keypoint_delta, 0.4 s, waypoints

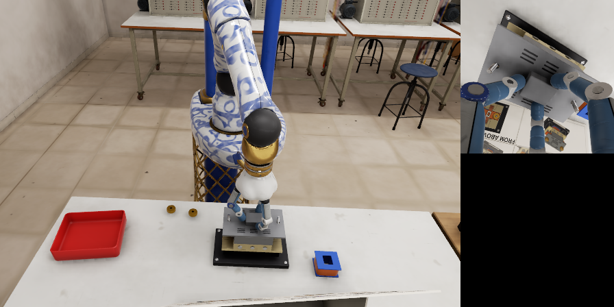R 71 576 532, 0 100 1, 100 0 -4, 36, tips 0 -25 147, 24 14 147, -22 13 147. Base. Camera 703, 2 59 81, 100 -3 0

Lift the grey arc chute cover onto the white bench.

R500483500519499499481499501t500515493i479488490m520489489 B500500500
